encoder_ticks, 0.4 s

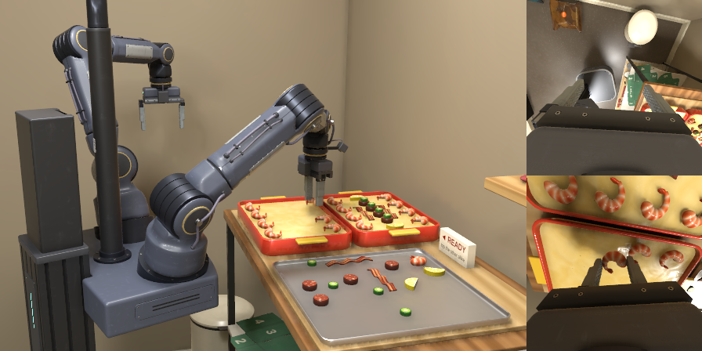R joints -6 55 30 69 -44 76 49, 557 -32 97, 0 0 -100, -9 -100 0, 45. L joints -10 -7 -31 95 -23 84 54, 311 433 265, 0 0 -100, 96 -27 0, 110. Torso joints 518. Base. Camera -488 -1331 601, 54 80 -25, 83 -56 0
1985,2677,2393,2835,1547,2909,2604,45,1938,1963,1696,3130,1790,3002,2664,110,518,0,0,2048

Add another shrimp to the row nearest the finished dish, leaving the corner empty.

1965,2742,2381,2780,1527,2893,2557,43,1938,1963,1696,3130,1790,3002,2664,110,518,0,0,2048
